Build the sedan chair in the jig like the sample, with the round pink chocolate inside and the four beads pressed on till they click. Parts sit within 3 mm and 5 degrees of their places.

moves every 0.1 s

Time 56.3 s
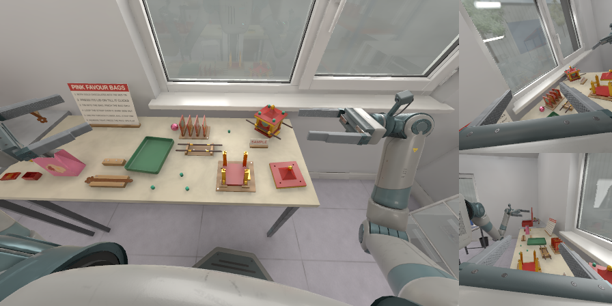C550 R555574343402507516517517597128e614630274 L392564346561507579575525439128e372634259

R500499499 L501499499
B497504502
B490514507
B481528513
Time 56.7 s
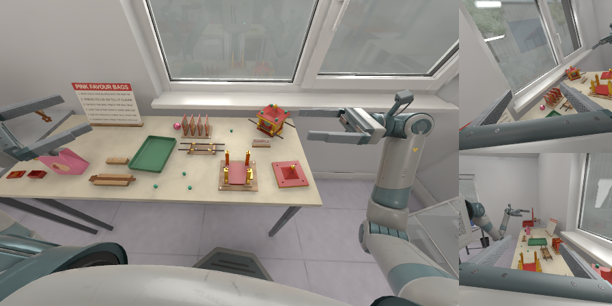C550 R554574343402507516517517597128e614630274 L392563345561508579575525439128e372634260

B474539517
B470544519
R498499499 B470543520
B475537517
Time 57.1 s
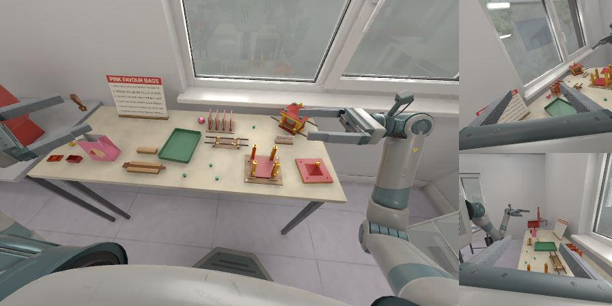C550 R555573343402507516517517597128e618630275 L392564346561507579576525439128e375634261

L503498500 B482526512
B492512506
hold
hold
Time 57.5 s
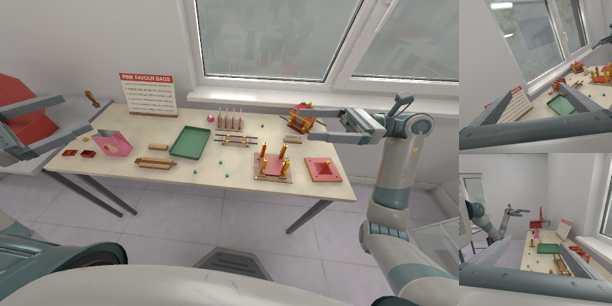C550 R555574343402507516517517597128e614630274 L393564346561507579575525439128e372634259

hold
hold
hold
hold
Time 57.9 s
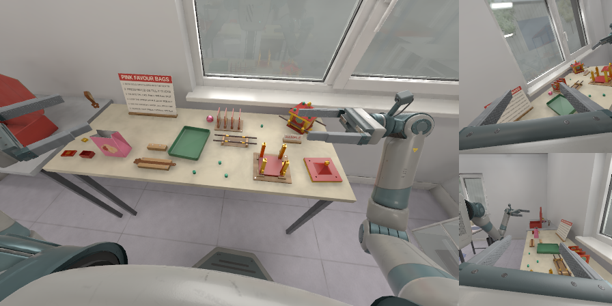C550 R555574343402507516517517597128e614630275 L392564346561507579575525439128e372634259

hold
hold
hold
hold
R507506499498504496460 L511507510497500501460
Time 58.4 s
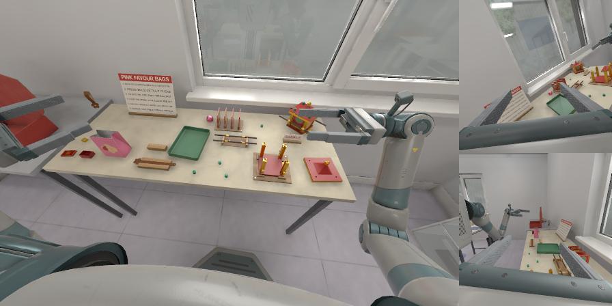C550 R554574343402507516517517597128e614630274 L392564346561507579575525439128e372634259

R515514500495508492460 L522515522494499503460
R523522501493512488460 L533523534491498504460
R527526502491514486460 L538526540489498505462
R529527501491514484464 L540529543489498505500
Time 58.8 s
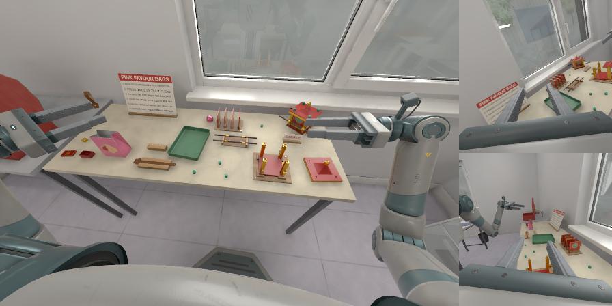C550 R561580344406520527531521593049e621628268 L401571356559517579575522438050e371633262

R529527501491515484500 L540530544488498505500
R529528500491515484500 L540530544488498505500e498492531
R529529500490515484500 L540530543488498505500e499489536
R530528500490515484500e521486483 L540530543488498505500
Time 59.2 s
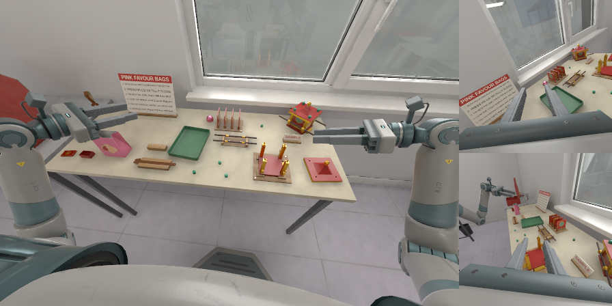C550 R569589344416539538549523584040e631624259 L414580370557530577575518437050e370629272

R530528500490515484500 L541531543488497505500
R530528500491515484500 L540530544488497505500
R530528500491515484500 L540530543488498505500
R530528500491515483500 L540530543488498505500e522492551
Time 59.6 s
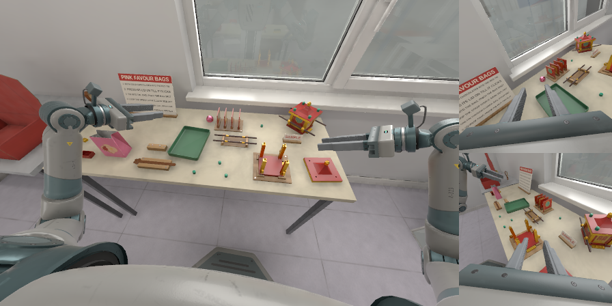C550 R581600344435561547569521569040e638619254 L430592387552546572576513437050e372625287

R530528499491515484500 L540531543488498505500e529494552
R530528499491515484500 L540531543488498505500e534495551
R530529499490515484500 L539531543488498505500e536494549
R528529499490515484500 L539531542488498505500e539493547
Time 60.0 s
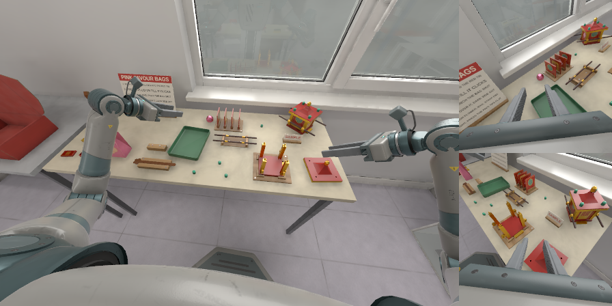C550 R591611344457576548584513553040e642614251 L443604402548559566577508437050e383623304

R527529499490515484500 L540531542488498505500e542492546
R522527499492513485500e507488505 L540532542488498505500e544490544
R517523500493511487500e509485505 L539532542488497505500e546488542
R510515500496507492500e508487503 L538533541489497505500e547486539
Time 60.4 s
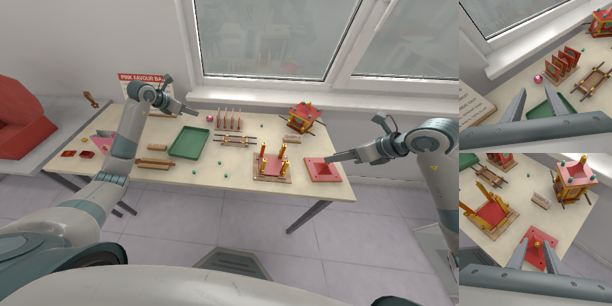C550 R600621344480587544593502537040e645609252 L457615416542570557578504437050e398620319

R504506499498504496500 L537533540489498505500e547485537
L533532535490498505500
L527529528491498504500
L517519517
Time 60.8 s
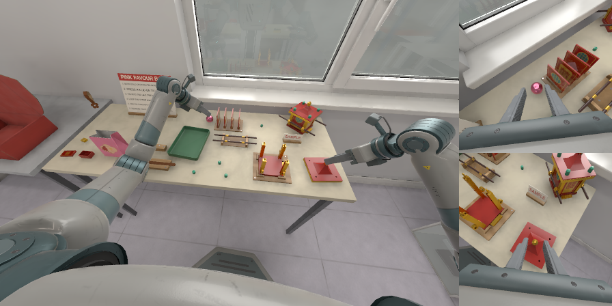C550 R601622344485589543594500534040e646607252 L469626429537580548579501439050e412615330

hold
hold
L499500500500500500500
hold
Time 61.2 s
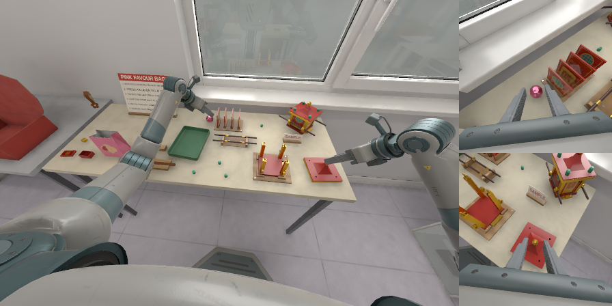C550 R601622344485589543594500534040e646607252 L472629431536581547580500440050e415614332

hold
hold
hold
L499498498
R498498499 L498498498
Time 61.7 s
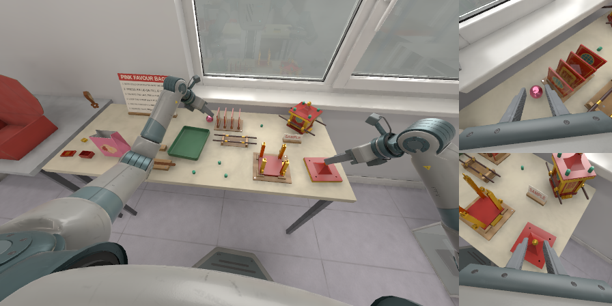C550 R601622344485589543594500534040e646608252 L472629431536581547580500439050e415614332

hold
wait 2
R500499499
hold
L501505500
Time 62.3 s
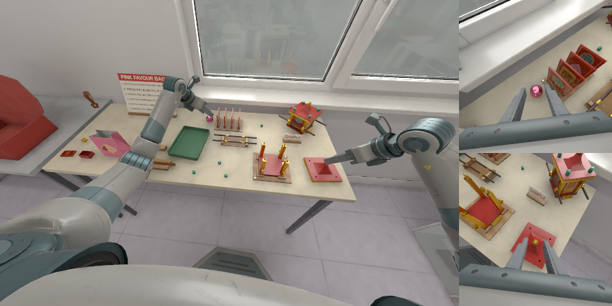C550 R601622344485589543594500534040e646607252 L471629431536581547580500440050e415614332

L502516502
L504526504
L503530505
L503523505
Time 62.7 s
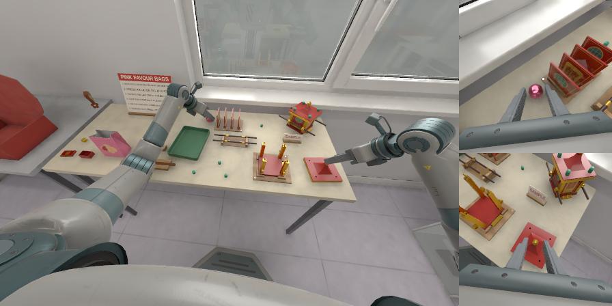C550 R601622344485589543594500534040e646607252 L472637433536581547580500439050e416616330

L502513502
L501504500
hold
hold
L499499499500500500497
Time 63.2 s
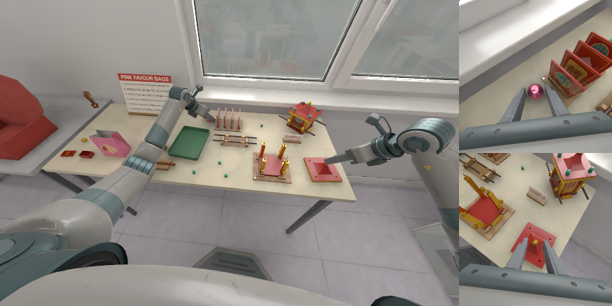C550 R601622344485589543594500534040e646607252 L473640433536581547580500440050e416617330

L499499499500500500496
hold
L500499499500500500497
hold
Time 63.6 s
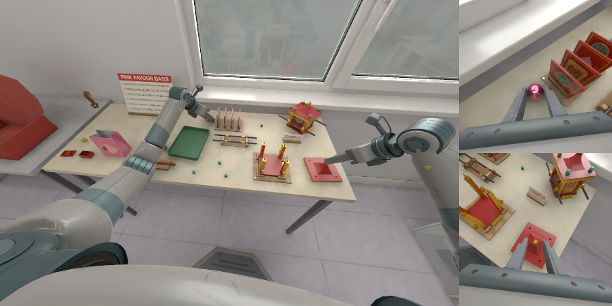C550 R601622344485589543594500534040e646607252 L473640433535581547580500440043e416617330

L500499499500500500497
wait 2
L499499499500500500497
hold
L499499499500500500496
L499499500500500500509
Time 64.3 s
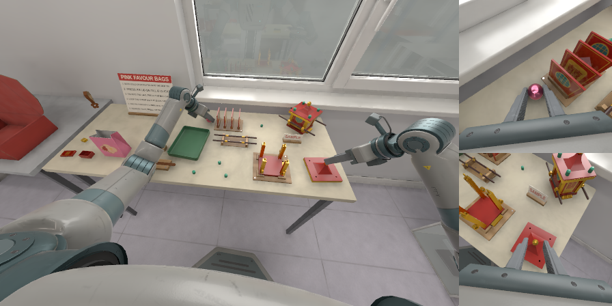C550 R601622344485589543594500534040e646607252 L473640433535581547580500440039e416617330

hold
hold
hold
hold
L500481498e504494505
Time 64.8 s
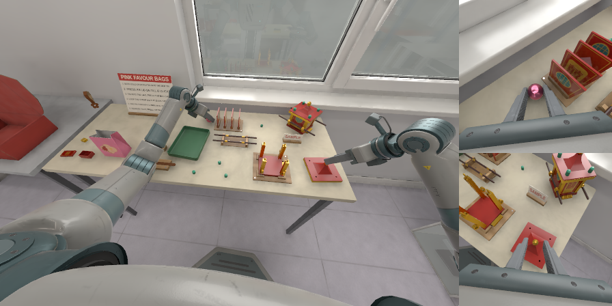C550 R601622344485589543594500534040e646607252 L473640433535581546580500440040e416616330

L502463497500501500500e503487510
L505444494500503500500e503479516
L508436490500504500500e503475519
L514435483500504500500e505475518
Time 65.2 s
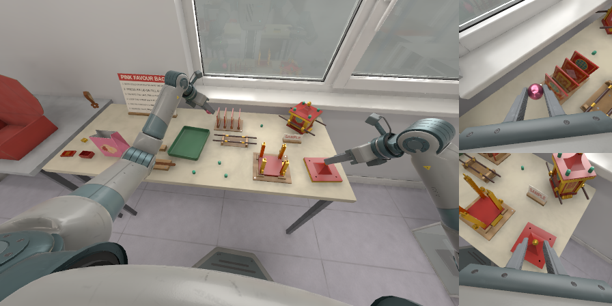C550 R601622344485589543594500534040e646608252 L475621431537581546578500437040e417611334

L520437476500504500500e508477516
L527443469500504500500e505478515
L532450463500504500500e500477514
L537460457500504500500e495477512
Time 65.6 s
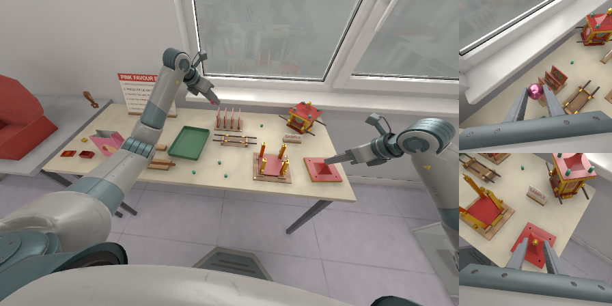C550 R601622344484589543594500534040e646607252 L484602420538581545575501434040e418603339

L541468453499504500500e495478510
L543477450499504499500e497480509
L545484448499505499500e499481509
L546491447499505499500e501483508
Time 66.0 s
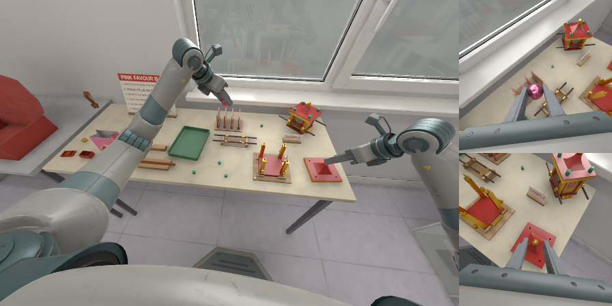C550 R601622344484589543594500534040e646608252 L499594403540581543572501431040e417596343

L547496446499505500500e506486508
L547500446499505500500e511487508
L548504446499504500500e517491508
L547507447499504499500e522496506
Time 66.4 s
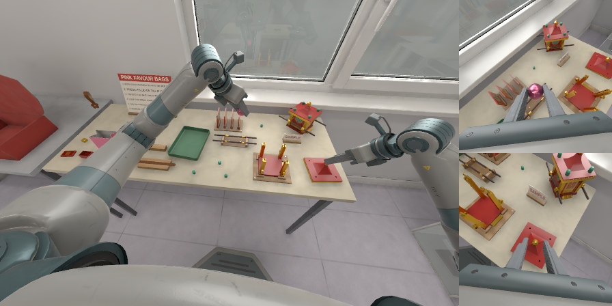C550 R601622344485589543594500534040e646608252 L516595385542581541569501427040e420591346

L547511447499504499500e523494507
L546514447499505499500e527498505
L545516448500505500500
L544519448500505500500e534505501
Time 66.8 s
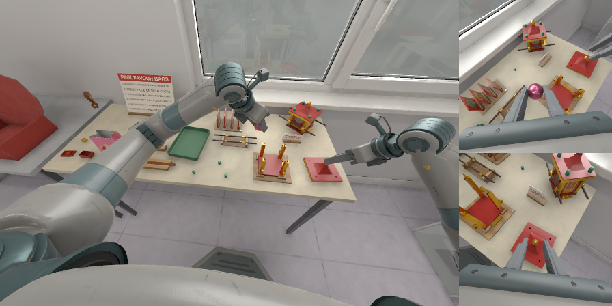C550 R601622344485589543594500534040e646608252 L532600366544581538565501424040e430590347

L543522450500504500500e533503501
L537525457499504500500e528506499
L529525464
L517518478
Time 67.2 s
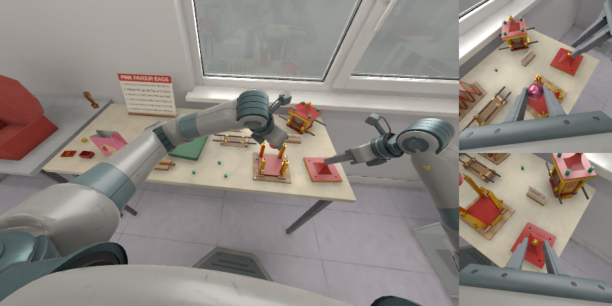C550 R600622344484589543594500534040e645608252 L544609352545582536562500421040e440592347

L508508489500501499500
hold
hold
L499499499
L499500499
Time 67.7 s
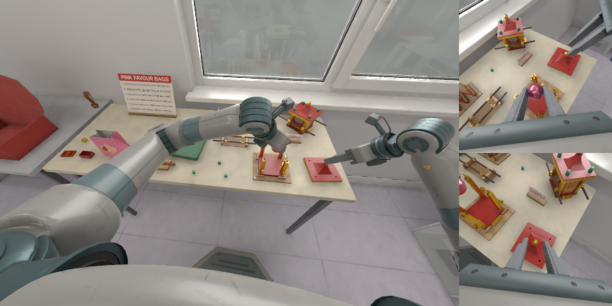C550 R600622344484589543594500534040e646608252 L546610350546581536561500421040e442594346

L498505499
L498513499
L498525500
L498535500
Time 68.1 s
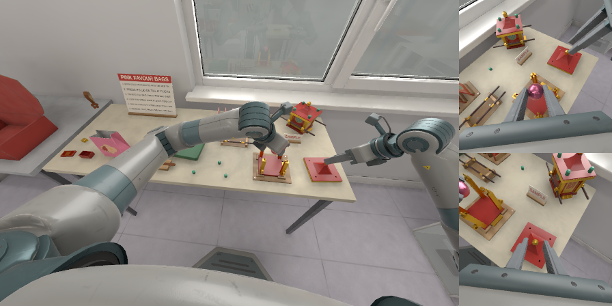C550 R600622344484589543594500534040e645608252 L546614350546581536561500421040e441597345

L498540500
L499541499
L499536499
L499531499
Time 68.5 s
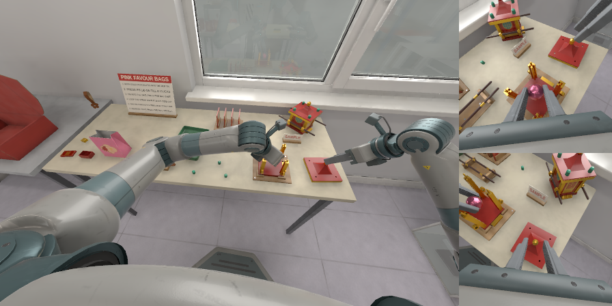C550 R600622344484589543594500534040e646608252 L545628351546581536561500421040e437606341

L499522499
L499515499
hold
hold
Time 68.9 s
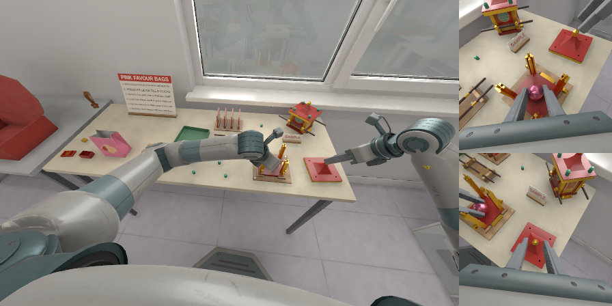C550 R601622344484589543594500534040e646608252 L545635350546581536561500421040e436609338

L499500499
hold
hold
L499498500500500500510
